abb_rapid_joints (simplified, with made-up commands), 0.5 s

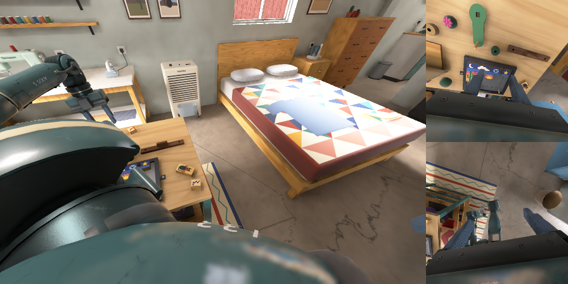R joints 114 57 -93 123 -70 97 -114, 356 -216 319, 0 0 -100, 0 -100 0, 110. L joints 91 113 -87 74 -82 98 25, 176 687 222, 3 -18 -98, 88 -46 11, 54. Torso joints 413. Base. Head 39 44. Camera 93 52 565, 56 46 -69, 64 -77 0
T_ROB_R: MoveAbsJ [113.8,57.4,-93.1,122.5,-70.0,97.3,-114.0], v10, fine, tool0;
T_ROB_R: g_MoveTo 110.0;
T_ROB_L: MoveAbsJ [90.5,113.0,-86.8,74.4,-81.9,98.3,24.5], v10, fine, tool0;
T_ROB_L: g_MoveTo 53.7;
Set_torso [413.4];
Set_base [0.0,0.0,0.0];
Set_head [39.5,43.9];

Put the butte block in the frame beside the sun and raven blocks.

T_ROB_R: MoveAbsJ [113.9,57.3,-93.1,122.5,-69.9,97.3,-113.8], v300, fine, tool0;
T_ROB_L: MoveAbsJ [90.5,112.9,-86.9,74.3,-81.8,98.2,24.4], v300, fine, tool0;
Set_base [-124.0,66.5,-3.3];
